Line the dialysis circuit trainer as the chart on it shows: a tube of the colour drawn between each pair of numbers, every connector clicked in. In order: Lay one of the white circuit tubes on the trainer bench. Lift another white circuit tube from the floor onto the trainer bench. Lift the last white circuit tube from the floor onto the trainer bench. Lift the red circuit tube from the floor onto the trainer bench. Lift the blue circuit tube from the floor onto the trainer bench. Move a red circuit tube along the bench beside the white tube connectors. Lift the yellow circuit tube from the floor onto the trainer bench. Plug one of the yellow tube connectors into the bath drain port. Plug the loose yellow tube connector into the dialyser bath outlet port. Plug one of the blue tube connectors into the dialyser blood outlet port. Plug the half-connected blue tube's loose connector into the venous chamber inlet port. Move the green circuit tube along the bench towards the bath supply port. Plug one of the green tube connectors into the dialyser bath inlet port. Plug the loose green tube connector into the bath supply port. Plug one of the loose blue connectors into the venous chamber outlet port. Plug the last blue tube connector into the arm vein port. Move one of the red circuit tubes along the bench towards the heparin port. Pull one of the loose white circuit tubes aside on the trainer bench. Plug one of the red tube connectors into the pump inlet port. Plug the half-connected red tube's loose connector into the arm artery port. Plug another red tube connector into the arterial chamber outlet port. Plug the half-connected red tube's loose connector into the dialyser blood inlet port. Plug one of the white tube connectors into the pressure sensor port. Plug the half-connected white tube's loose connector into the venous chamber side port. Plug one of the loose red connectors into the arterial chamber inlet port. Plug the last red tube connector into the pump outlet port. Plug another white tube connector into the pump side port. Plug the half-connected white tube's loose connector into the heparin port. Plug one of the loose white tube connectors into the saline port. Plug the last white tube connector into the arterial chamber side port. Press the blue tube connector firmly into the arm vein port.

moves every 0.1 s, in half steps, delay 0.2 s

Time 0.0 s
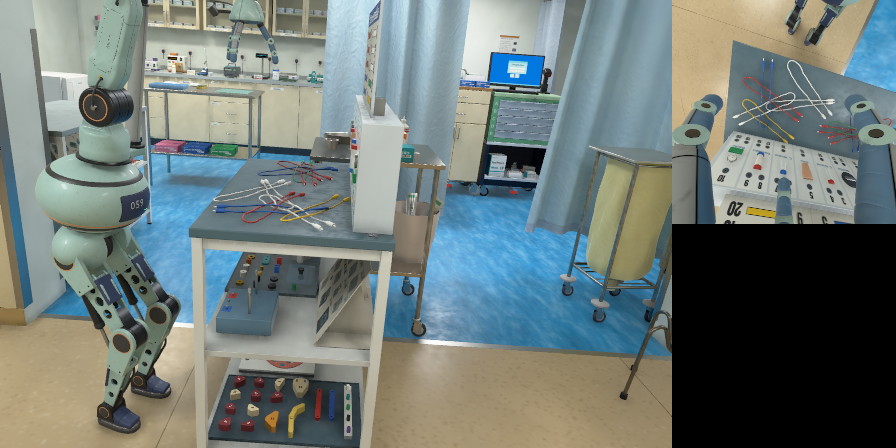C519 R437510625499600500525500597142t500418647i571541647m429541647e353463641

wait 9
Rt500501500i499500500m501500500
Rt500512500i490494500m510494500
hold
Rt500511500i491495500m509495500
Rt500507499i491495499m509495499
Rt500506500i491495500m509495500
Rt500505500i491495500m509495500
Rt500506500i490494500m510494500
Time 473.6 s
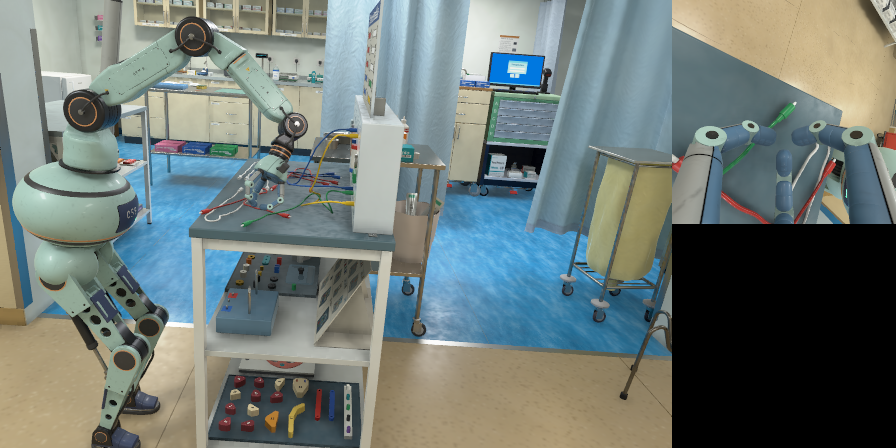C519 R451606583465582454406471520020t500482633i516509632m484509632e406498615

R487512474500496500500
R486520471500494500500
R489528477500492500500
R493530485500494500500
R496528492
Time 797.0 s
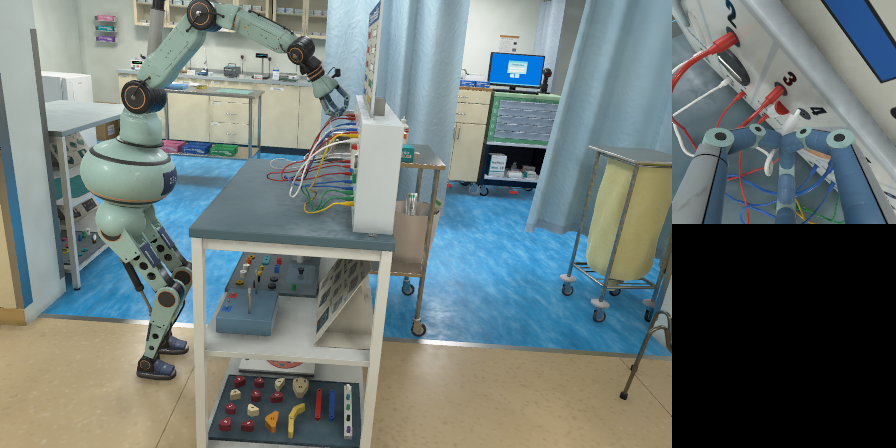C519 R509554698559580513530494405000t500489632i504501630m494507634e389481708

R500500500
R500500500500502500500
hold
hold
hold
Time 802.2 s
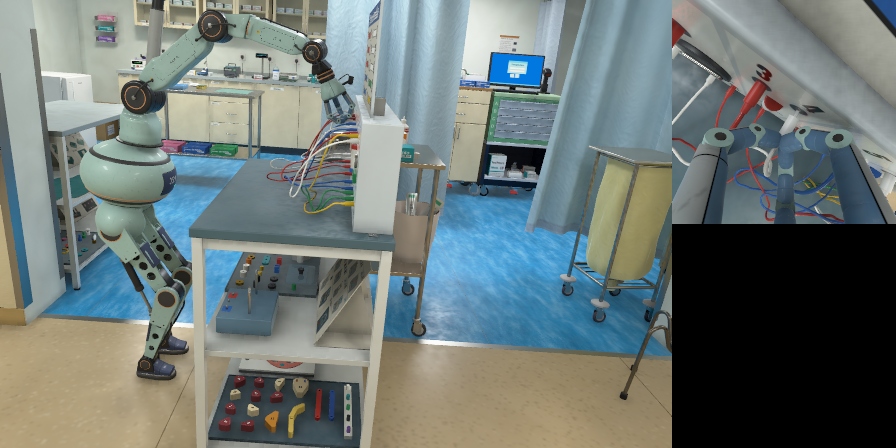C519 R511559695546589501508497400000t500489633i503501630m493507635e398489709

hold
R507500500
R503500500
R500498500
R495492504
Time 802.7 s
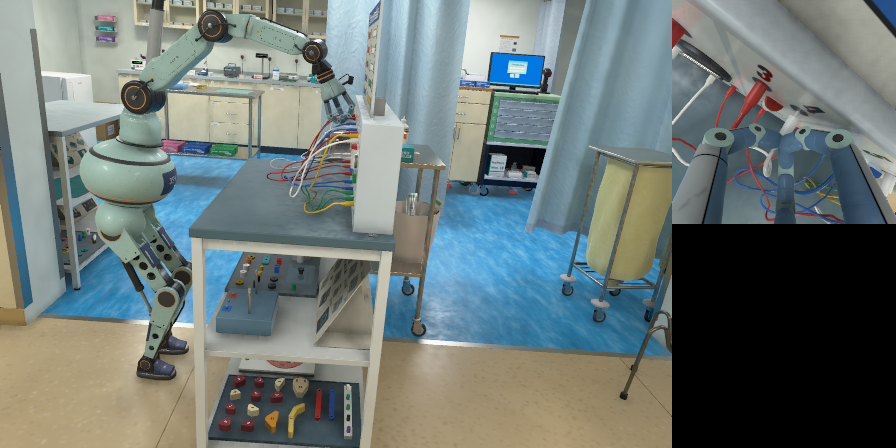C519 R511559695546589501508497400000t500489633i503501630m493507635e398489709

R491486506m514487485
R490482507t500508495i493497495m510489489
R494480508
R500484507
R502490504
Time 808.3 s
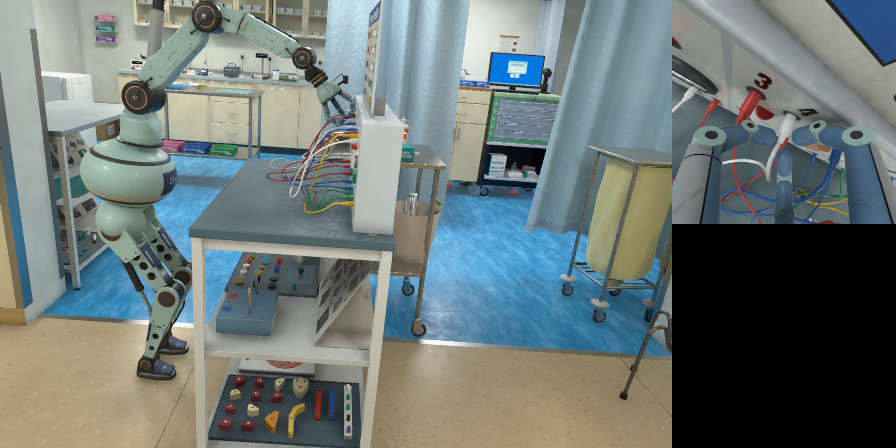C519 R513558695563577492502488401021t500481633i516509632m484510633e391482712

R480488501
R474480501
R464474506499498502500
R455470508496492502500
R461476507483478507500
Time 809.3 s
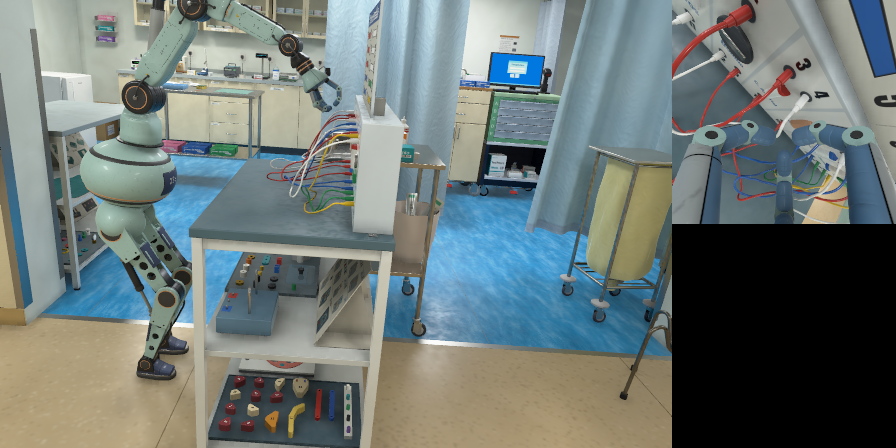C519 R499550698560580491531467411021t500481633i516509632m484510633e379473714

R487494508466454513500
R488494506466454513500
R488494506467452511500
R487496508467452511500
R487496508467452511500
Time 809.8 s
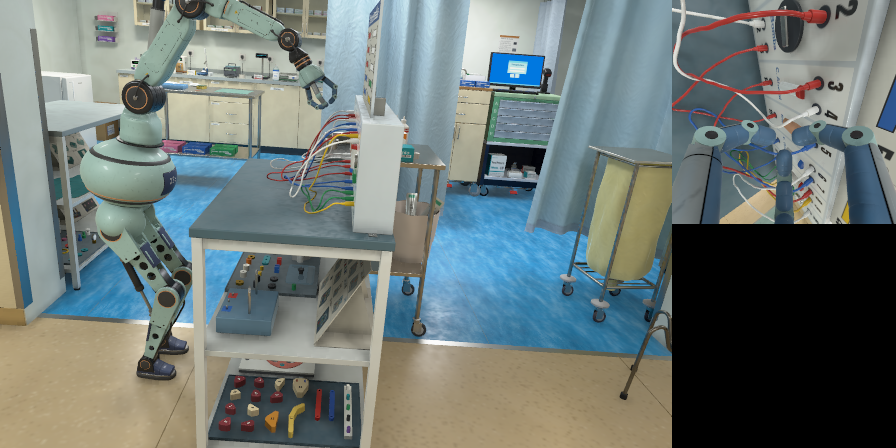C519 R495548700555583491571448452021t500481633i516509632m484510633e377471715

R489496509469452510500
R489496509469452510500
R489496509467450511500
R490498507469450510500
R490498507469450510500
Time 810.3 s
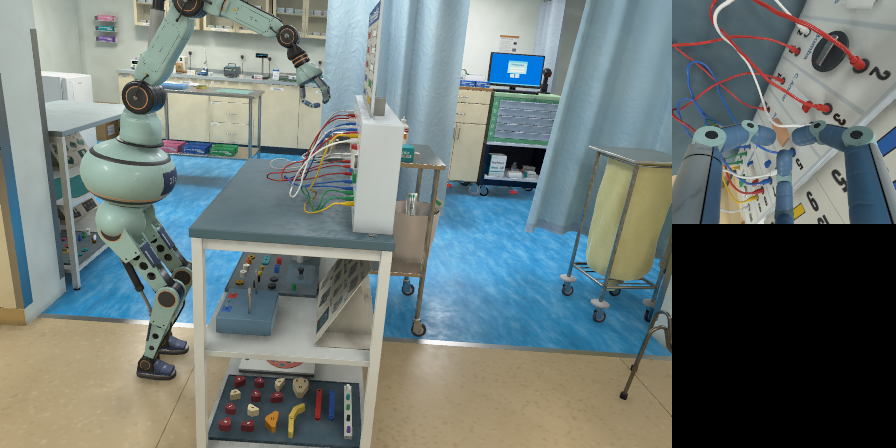C519 R491547702551585490586449506021t500481633i516509632m484510633e375470716

R490498507469450510500
R490498507470452508500
R489498509470452508500
R489498509470450508500
R491498509471450506500
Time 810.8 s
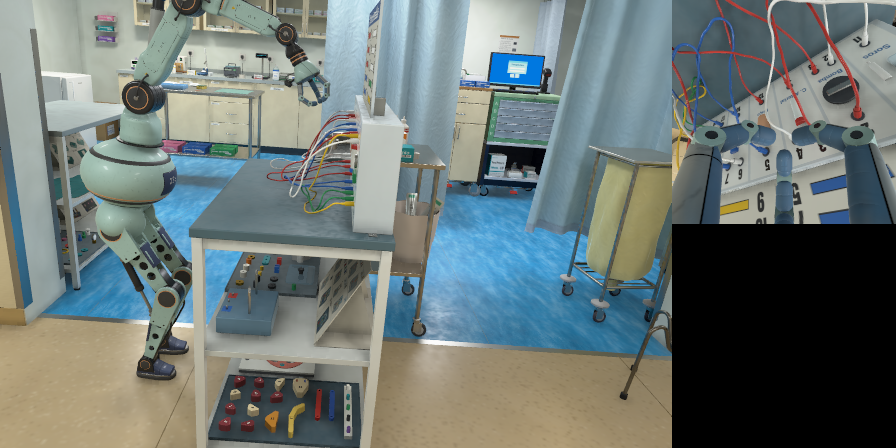C519 R488546704550586489574465557021t500481633i516509632m484510633e373469717

R491500509469450505500
R490500510468450507500
R490498510469450505500
R491498509469452505500
R490500507468450504500
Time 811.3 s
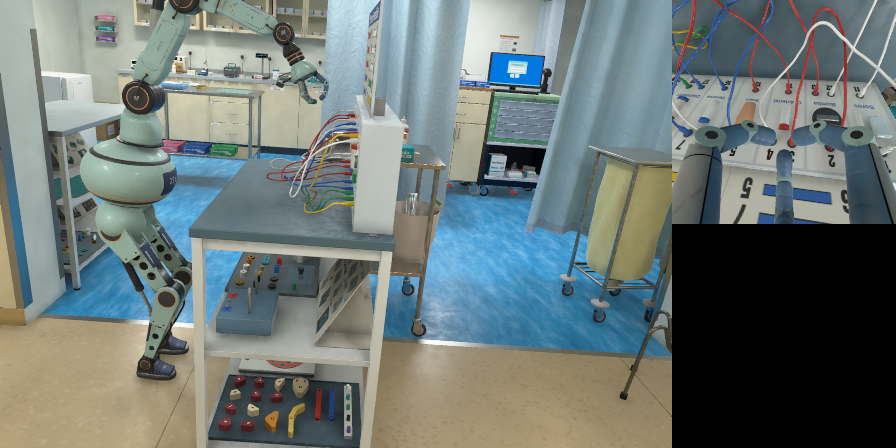C519 R486546707551585488539490591021t500481633i516509632m484510633e370468718

R490500510468450504500
R490500510466450503500
R490500510467452501500
R490502510466452503500
R490500510466452503500
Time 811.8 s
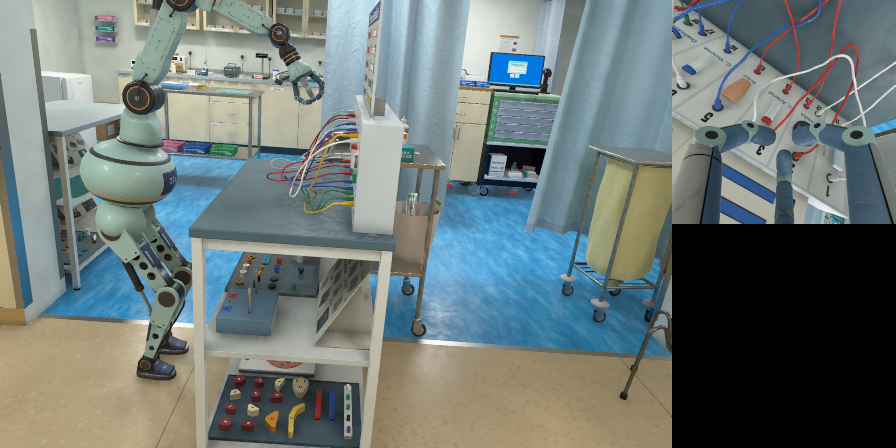C519 R483546709554583487493520598021t500481633i516509632m484510633e366466719

R490500510464452502500
R490500510466454500500
R490500510464454499500
R490500510463454501500
R490502510463456501500
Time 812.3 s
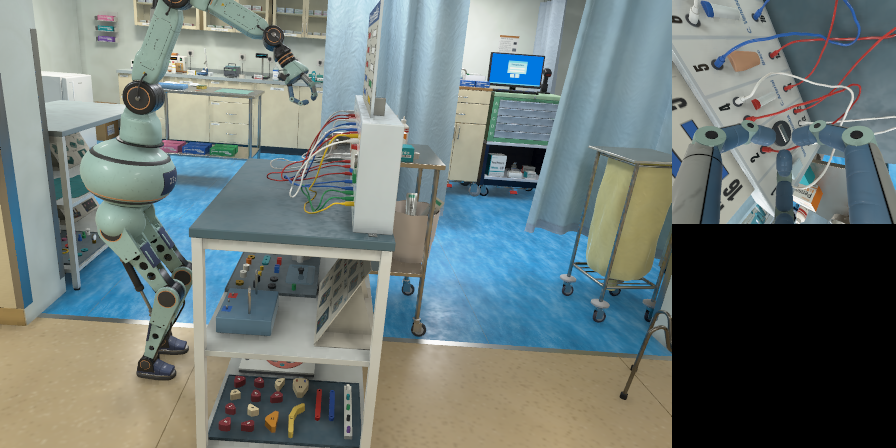C519 R481546712560579486453549574021t500481633i516509632m484510633e362464720

R492502511461456499500
R491502513460456498500
R489502512460456498500
R489502512460458498500
R489502512458460497500
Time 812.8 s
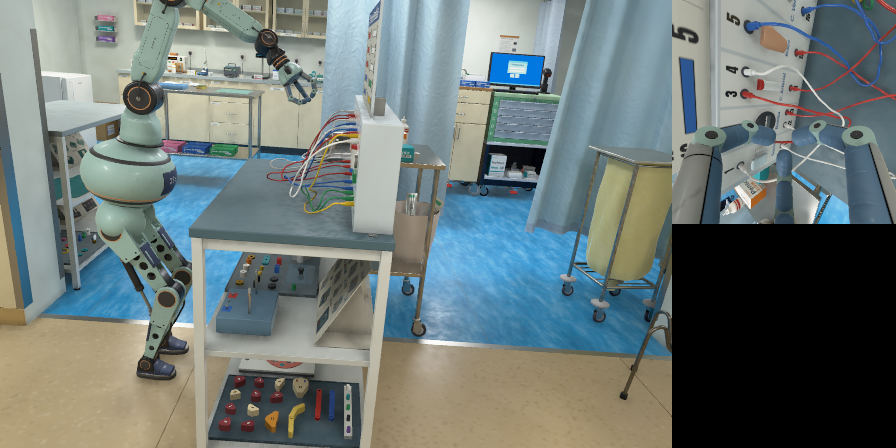C519 R478546715567572484432569526021t500481633i516509632m484510633e358463720

R490502515457460499500
R490504515457462499500
R488504514455462498500
R488502514455464498500
R488502516452464498500
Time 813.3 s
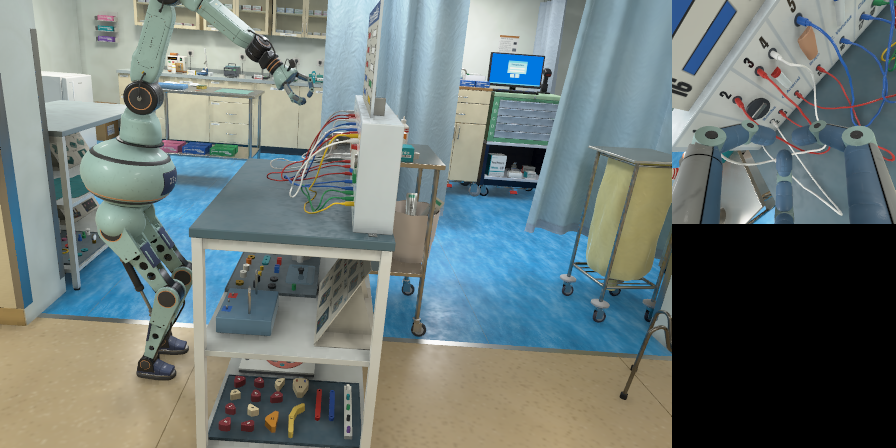C519 R476546719575564483434569471021t500481633i516509632m484510633e354462721

R487504518453466496500
R487504518455468498500
R488504516461474499500
R490504515467480498500
R489502519480488498500
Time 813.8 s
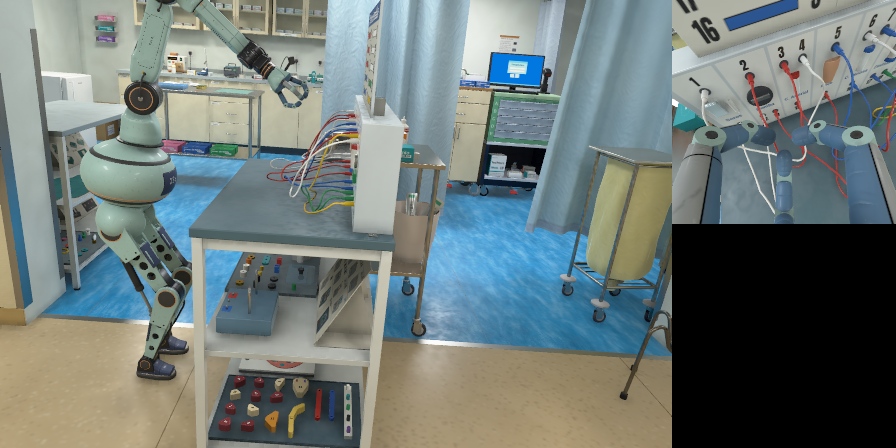C519 R472547723581555482451549428021t500481633i516509632m484510633e352461721

R488504521493494500500
R491502513
hold
R500500500500500500500
hold
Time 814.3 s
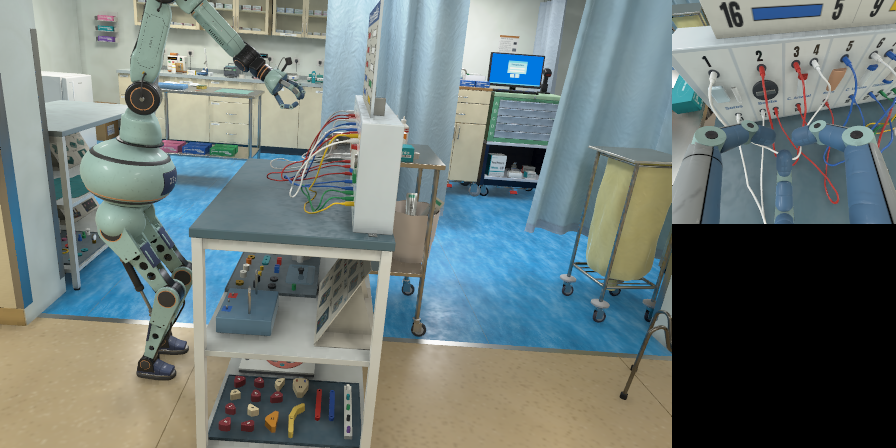C519 R470547727583553482456542421021t500481633i516509632m484510633e351461721

R500500497
R499496484
R499490470502502501500
R502490460512508501500
R501494454525516503500
R500496456537524504500
R501496461544528504500
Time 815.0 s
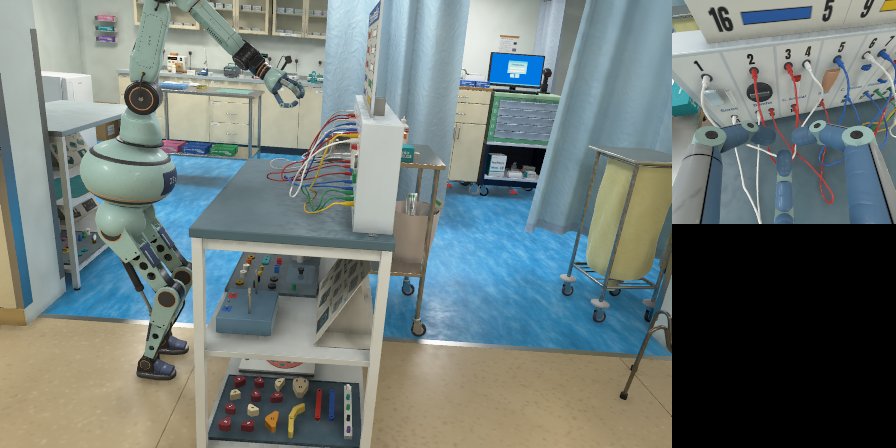C519 R470546721582554482454545424021t500481633i516509632m484510633e349461720

R500498468541528505500
R502498472535526505500
R502498477531524505500
R501498478529524504500
R499500477531526505500
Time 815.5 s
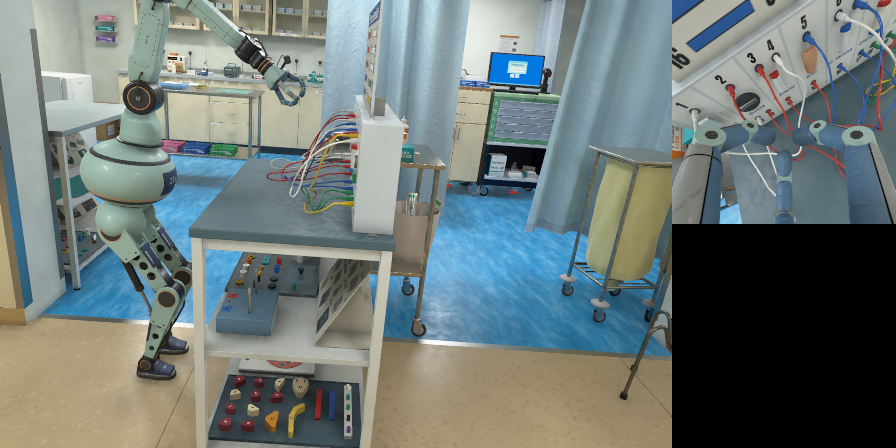C519 R470545711575564484437564456021t500481633i516509632m484510633e348460719

R500500476534528504500
R500498476538534505500
R501498474540538506500
R501500471541542507500
R502500472541544507500
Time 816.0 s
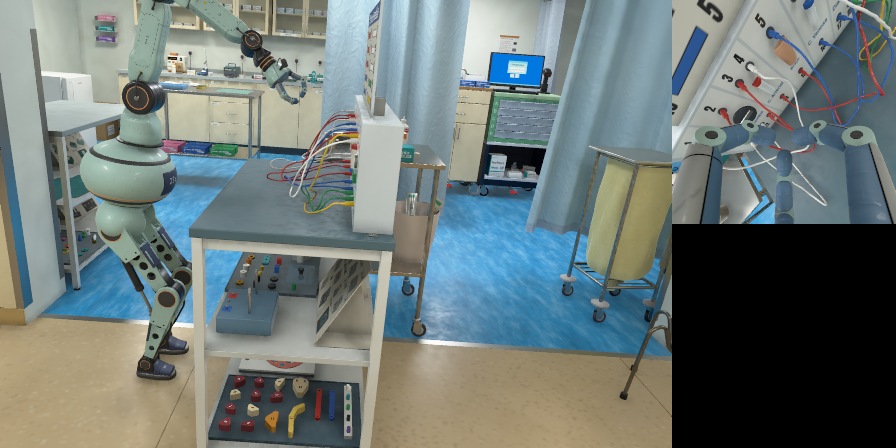C519 R470545704568572486427568501021t500481633i516509632m484510633e350461719

R501500474540546506500
R500498473540546506500
R500500473537548507500
R501500474535548505500
R503500475535548505500
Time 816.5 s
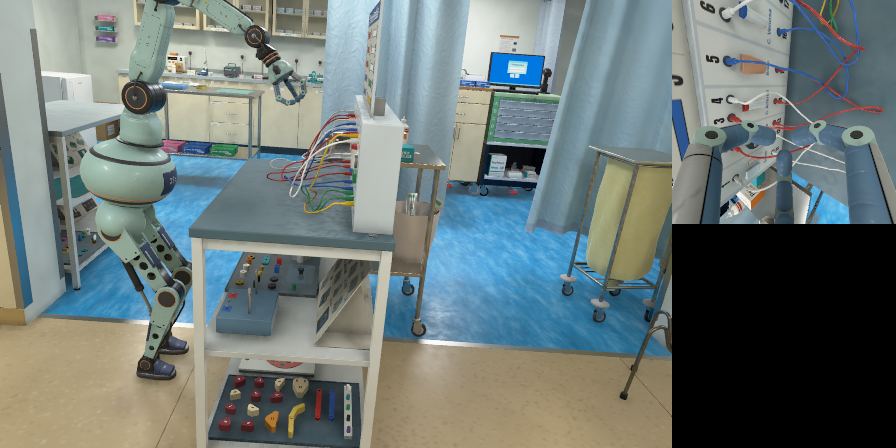C519 R470545697557581489435553554021t500481633i516509632m484510633e355462717

R501500474534548504500
R501500474534552504500
R500500476531552505500
R500500476531552505500
R500500476530552502500
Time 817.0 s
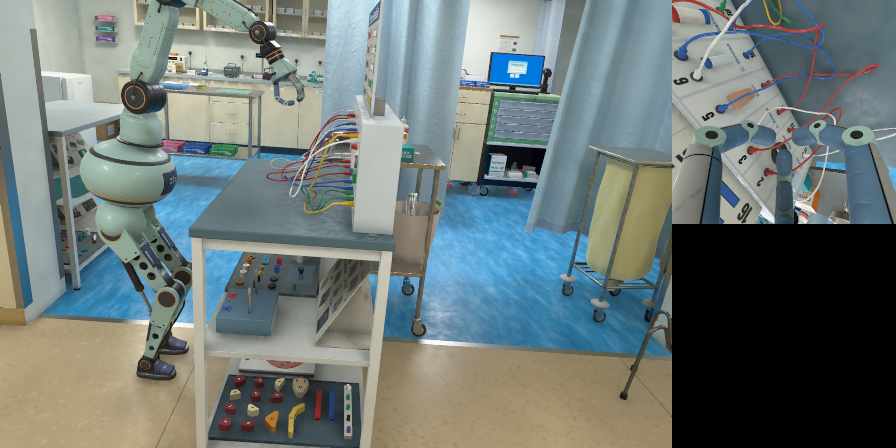C519 R470546690548587491468527591021t500481633i516509632m484510633e360464715

R500500476529552501500
R500502476526552501500
R502500477526554501500
R501500478527554500500
R499500477526554499500
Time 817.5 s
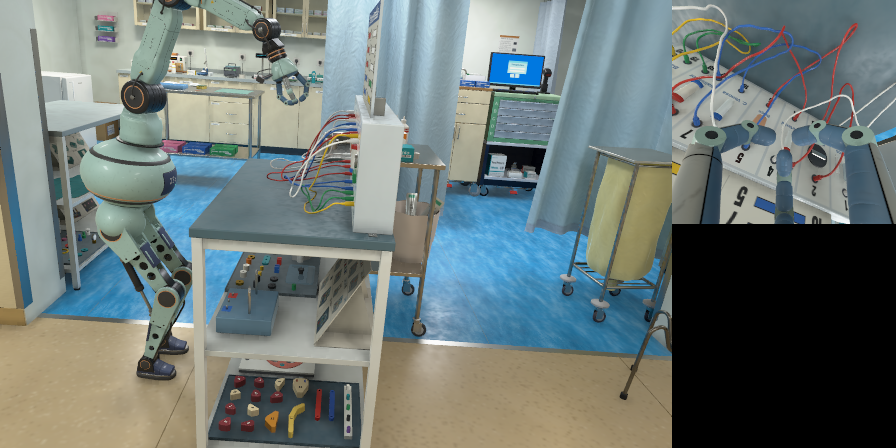C519 R470546684542590493516501599021t500481633i516509632m484510633e364465713

R500502476526554499500
R500500476524554497500
R500500476525554496500
R499502477525554496500
R500502476523556495500
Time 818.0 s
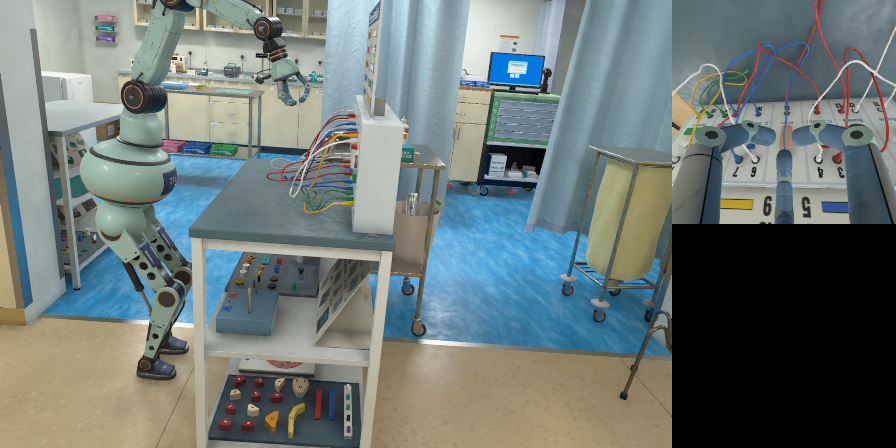C519 R470546678540591493558480579021t500481633i516509632m484510633e366466711

R500500476523554492500
R499500477523554492500
R499500477526554491500
R500500476524554490500
R500500476525554489500
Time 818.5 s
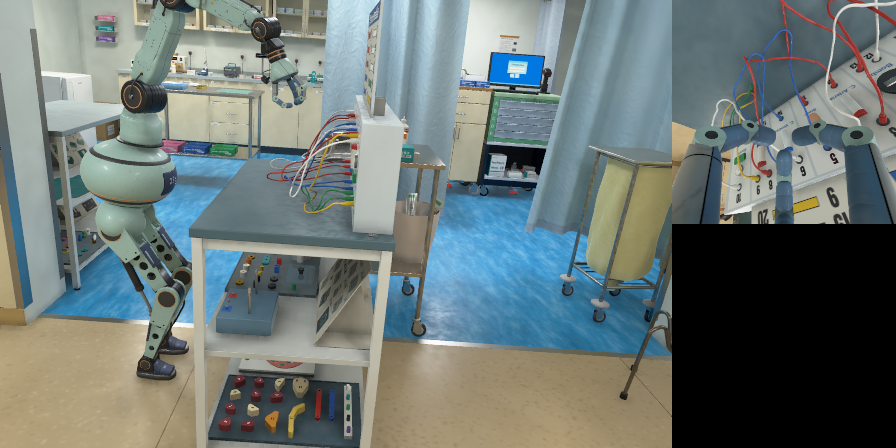C519 R470546671542590493588462529021t500481633i516509632m484510633e366467709

R499502477525554489500
R497502476525552486500
R497502476525552486500
R499500477526552484500
R499502474529552484500
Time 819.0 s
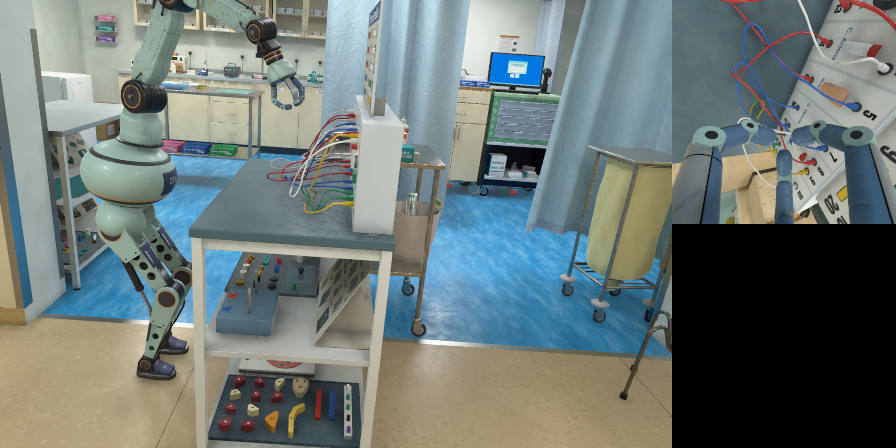C519 R470546664548587491583451474021t500481633i516509632m484510633e365466708

R499502474530550482500
R499500474528548481500
R499500474528548481500
R499502474531548480500
R497504473531546480500
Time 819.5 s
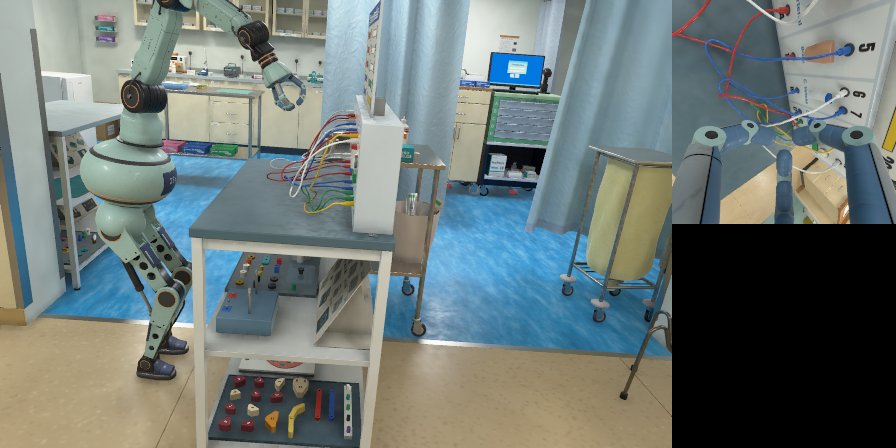C519 R470546658557582489552454427021t500481633i516509632m484510633e364466707

R498502472532546479500
R498502472533544477500
R499502470535544475500
R499502470535542475500
R498502469536540474500
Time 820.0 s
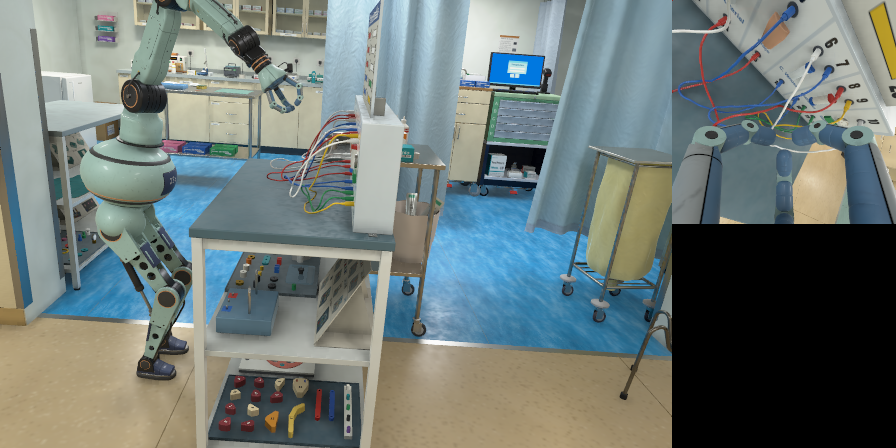C519 R470547650567573487507476403021t500481633i516509632m484510633e363466705

R499504467537538475500
R497504466537538475500
R498502464539536473500
R499502463539532473500
R500502466533526477500
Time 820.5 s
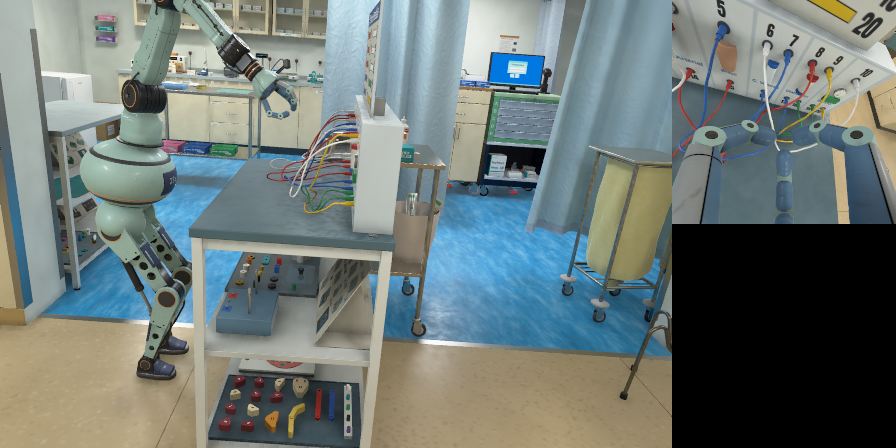C519 R470547641577562483469514406021t500481633i516509632m484510633e364467701

R499502467526522481500
R499502467515514489500
R499500470509506494500
R501500481
hold
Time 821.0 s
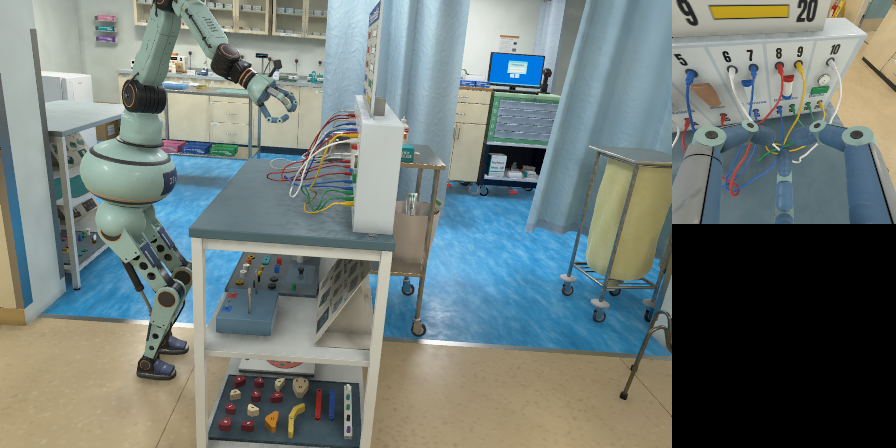C519 R470547632583553482456541420021t500481633i516509632m484510633e366469696

hold
hold
hold
R505492511
R513488524
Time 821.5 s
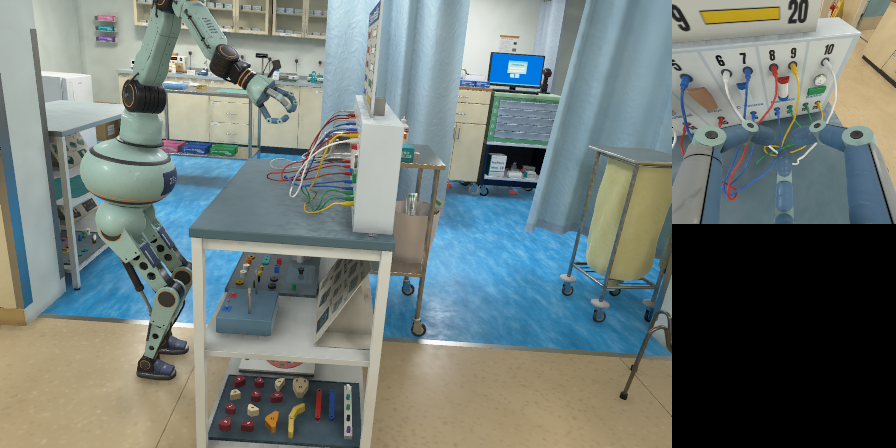C519 R470548630583553482456542421021t500481633i516509632m484510633e366469696

R523490543499492502500
R533496558499482502500
R541502566498470503500
R548508571498458506500
R549512566499450504500
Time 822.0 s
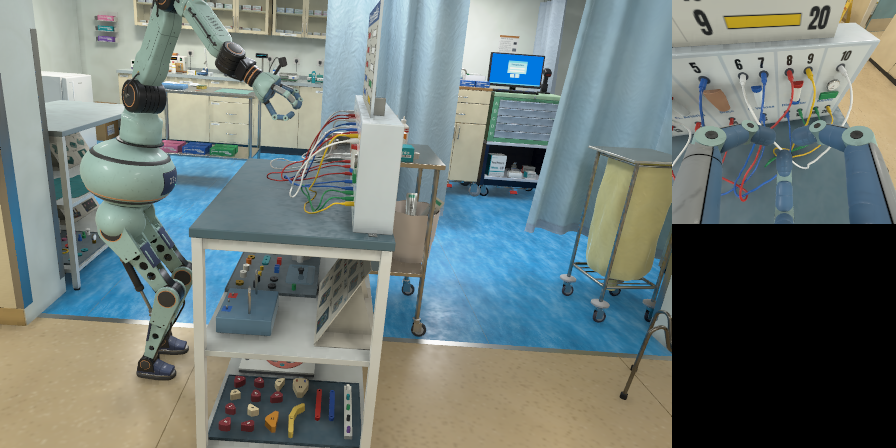C519 R476546641584554489463541417021t500481633i516509632m484510633e368469698

R551514563499446502500
R554518558498444499500
R556520552501446496500
R560522550502448494500
R561524546500452493500
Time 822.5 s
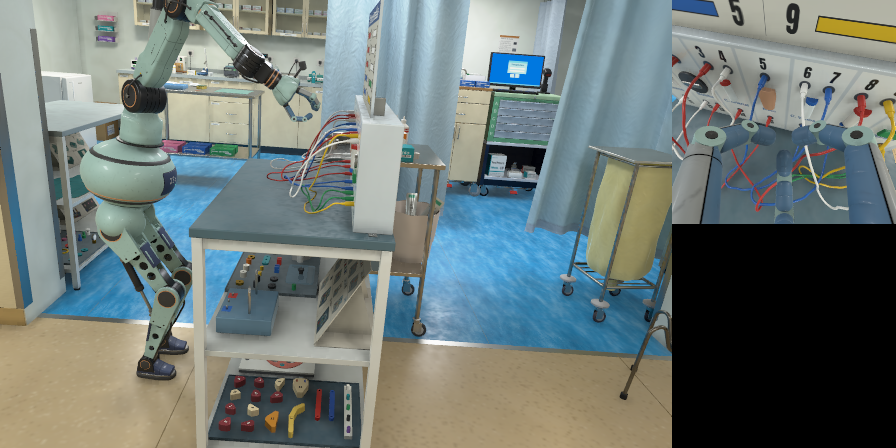C519 R488549658580556522499539408021t500481633i516509632m484510633e377475693

R557524538500464493500
R549520528502476494500
R538514519502488497500
R530512514502494497500
R517506507
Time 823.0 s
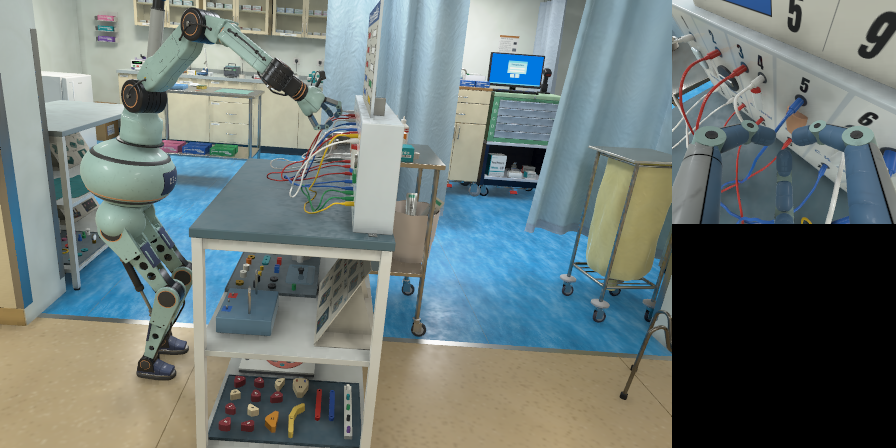C519 R503554670569552551534538414021t500481633i516509632m484510633e392491685

hold
R498500499500502500500
hold
hold
R506500502
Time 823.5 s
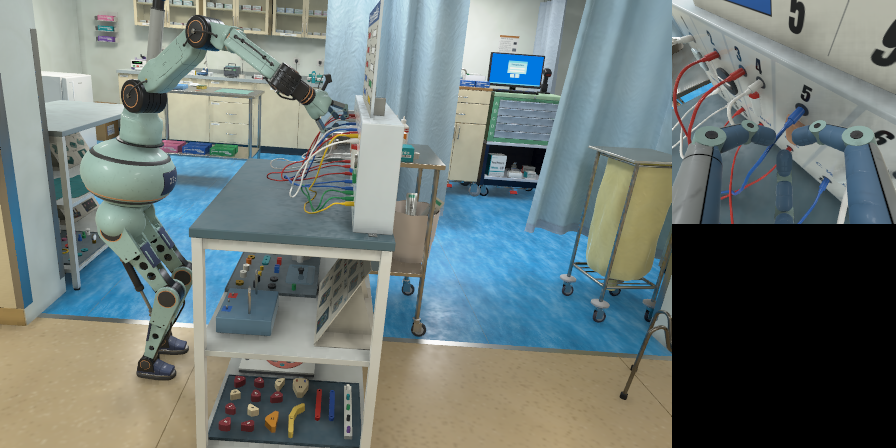C519 R506556672568551553536539415021t500481633i516509632m484510633e395495684

R511504505
R516508509
R520510509500502500500
R522510511
R519508511
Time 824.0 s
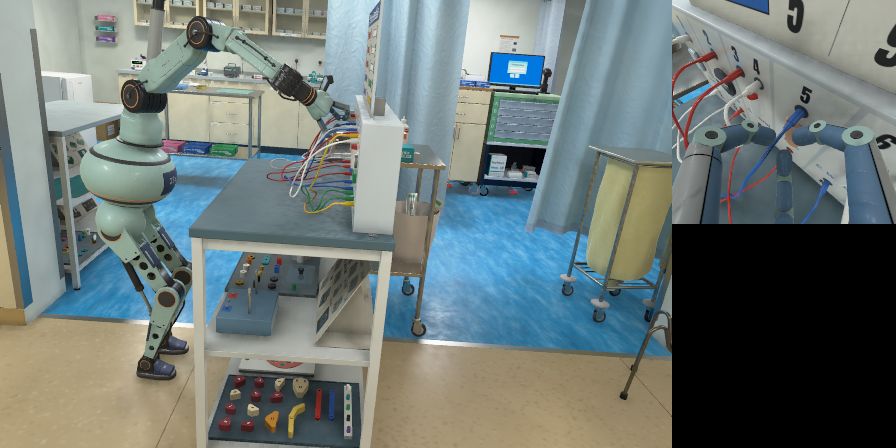C519 R509557673568551552536539415021t500481633i516509632m484510633e397497684

R514506508
R509504504
hold
R502502501
hold
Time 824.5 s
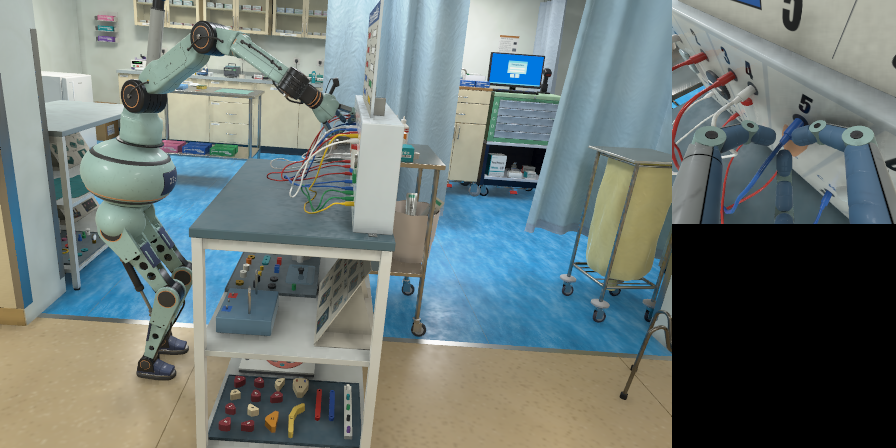C519 R513559675568551552536539415021t500481633i516509632m484510633e399499685

hold
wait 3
Rt500505500i496498500m505497499
hold
Rt500505500i500501500
Rt500504500i502501500m504497500
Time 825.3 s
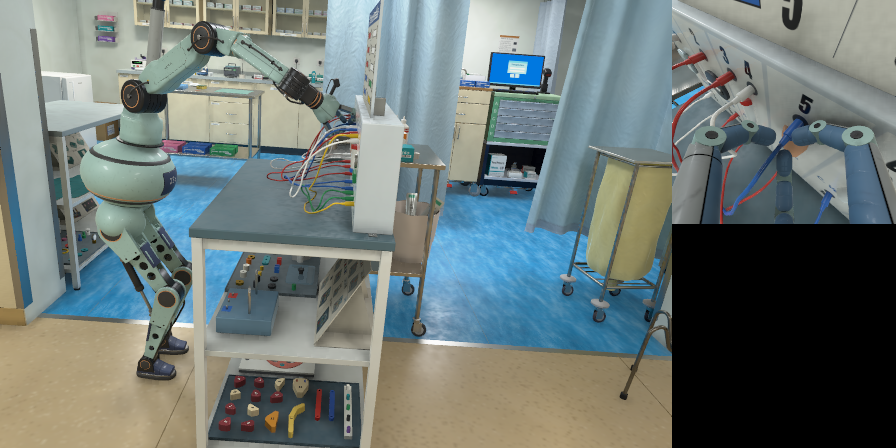C519 R513559675569551552536539415020t500482633i516509632m485509633e399499685

R500500500t500504500i502501500m504497500
Rt500504500
Rt500502500m504497500
Rt500499500m505497500
Rt500499499
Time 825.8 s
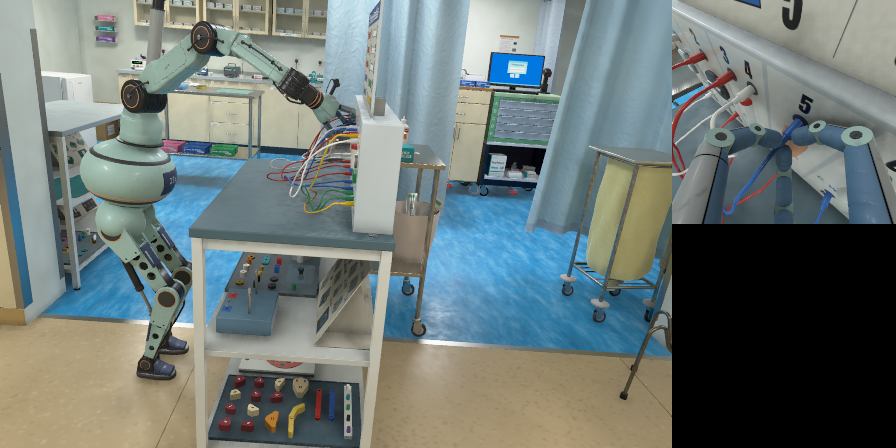C519 R513559675569551552536539415011t500489633i515509633m490505633e399499685

Rt500505497i495497498m505498496
Ri495497497m505498495
hold
hold
hold
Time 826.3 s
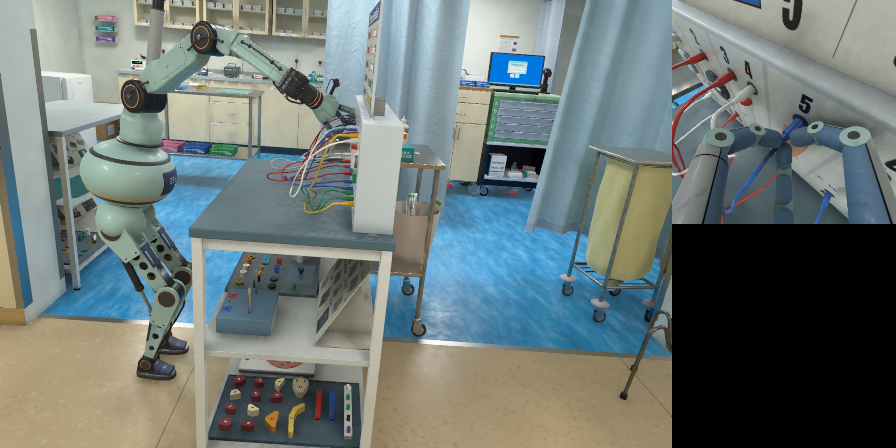C519 R513559675569551552536539415006t500490633i512507631m492505633e399499685

hold
Rt500504498
R504500501
R507500500
R512500501
R516502499
R517502500
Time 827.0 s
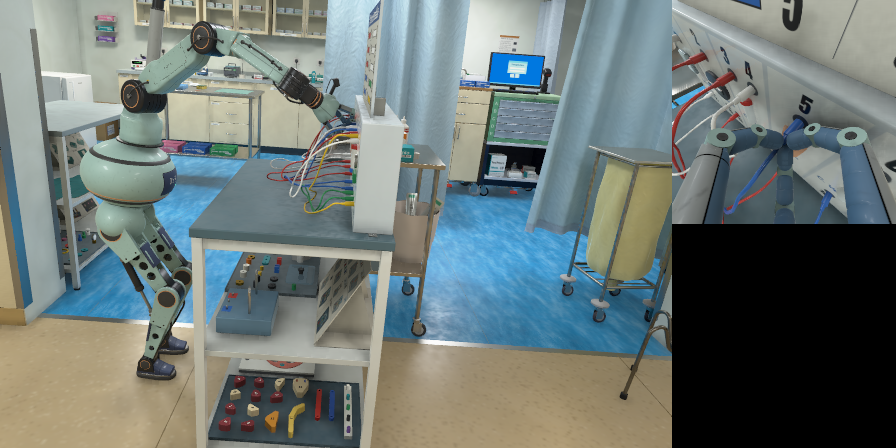C519 R513559675568551552536539415005t500490632i511506630m492506633e399500685

R520502499i499500500m505496497
R520502502t500505498i498499500m507496497
R516504502t500506497i498499499m508495495
R512506501
R506506502t500508496i497498498m510495494
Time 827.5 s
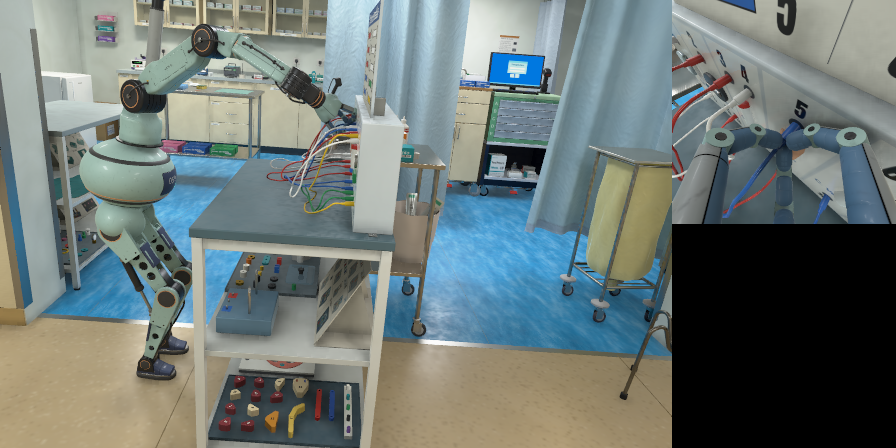C519 R515558675568551552536539415006t500489632i510506630m491505632e400502684

R503506502
R500506503t500509495i497498498m511493493
R500504500
Ri497498498m511491491
Rt500509494i496498498m512491490
